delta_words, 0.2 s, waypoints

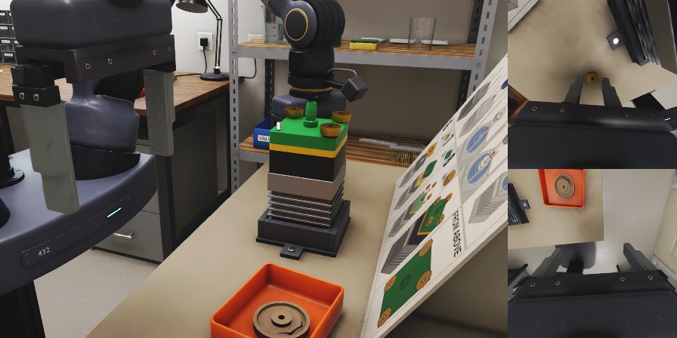R -105 124 324, 0 100 0, -37 0 -93, 110. L 85 264 667, 0 100 0, -86 0 -52, 34. Camera 301, 0 37 93, 100 0 0

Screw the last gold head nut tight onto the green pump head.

R right 0 ccw 1 L down 2 ccw 35
